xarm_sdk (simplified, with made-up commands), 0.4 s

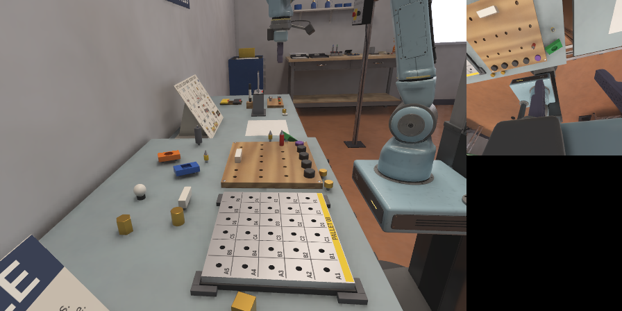R 451 -128 289, 0 0 -100, 0 -100 0, 72. Base. Camera 488 874 359, 13 -92 -38, -99 -12 -5
arm.set_servo_cartesian([450.9, -128.2, 288.9, -179.8, 0.0, -0.1])
arm.set_gripper_position(850)
base.move(0.0, 0.0, 0.0)

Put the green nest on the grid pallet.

arm.set_servo_cartesian([451.0, -125.6, 289.3, -180.0, 0.0, 0.0])
base.move(-1.0, 55.8, 0.0)
